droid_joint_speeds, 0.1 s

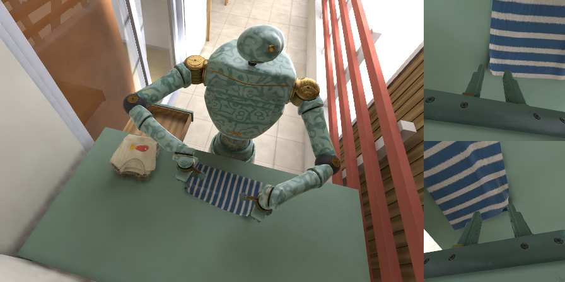R joints 94 40 -99 107 109 -87 14, 473 -147 871, 2 10 -99, 98 -20 0, 47. L joints 74 32 -69 87 -141 109 93, 536 150 862, -3 -14 -99, -98 21 0, 33. Torso joints 286. Base. Camera 886 12 1811, -57 -11 -82, -25 97 5

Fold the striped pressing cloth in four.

[-0.12, 0.00, 0.04, -0.17, -0.04, 0.02, -0.53, 0.58, -0.14, 0.06, 0.09, -0.01, -0.07, -0.09, 0.30, 0.70, 0.000, 0.000, 0.000, 0.00]
